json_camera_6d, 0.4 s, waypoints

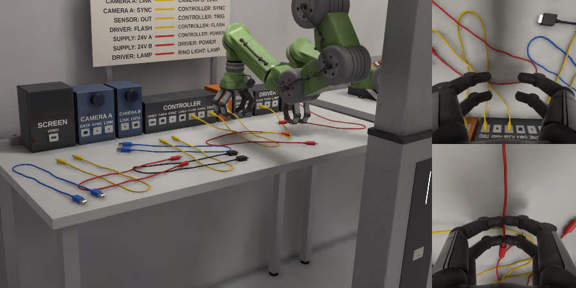R 276 -71 1956, -2 95 30, 33 29 -90, 0, tips 18 -8 131, 18 6 132, -18 6 131, -18 -8 131. L 57 -91 1829, -2 95 30, -80 16 -57, 40, tips 18 28 130, 18 -27 130, -18 -27 130, -18 27 130. Base. Camera 551, 2 -95 -30
{"right": {"position": [0.276, -0.071, 1.956], "rotation": [0.943, -0.080, 0.324, 0.333, 0.290, -0.897], "gripper": 0.000, "thumb": [0.018, -0.008, 0.131], "index": [0.018, 0.006, 0.132], "middle": [-0.018, 0.006, 0.131], "ring": [-0.018, -0.008, 0.131]}, "left": {"position": [0.057, -0.091, 1.829], "rotation": [0.593, 0.256, -0.763, -0.805, 0.164, -0.570], "gripper": 0.040, "thumb": [0.018, 0.028, 0.130], "index": [0.018, -0.027, 0.130], "middle": [-0.018, -0.027, 0.130], "ring": [-0.018, 0.027, 0.130]}, "base": [0.000, 0.000, 0.000]}

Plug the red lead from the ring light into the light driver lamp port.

{"right": {"position": [0.276, -0.071, 1.956], "rotation": [0.943, -0.080, 0.324, 0.333, 0.290, -0.897], "gripper": 0.000, "thumb": [0.018, -0.002, 0.128], "index": [0.018, -0.003, 0.126], "middle": [-0.018, -0.003, 0.126], "ring": [-0.018, 0.000, 0.127]}, "left": {"position": [0.058, -0.091, 1.828], "rotation": [0.593, 0.256, -0.763, -0.805, 0.164, -0.570], "gripper": 0.040, "thumb": [0.018, 0.028, 0.130], "index": [0.018, -0.028, 0.130], "middle": [-0.018, -0.028, 0.130], "ring": [-0.018, 0.028, 0.130]}, "base": [0.000, 0.000, 0.000]}
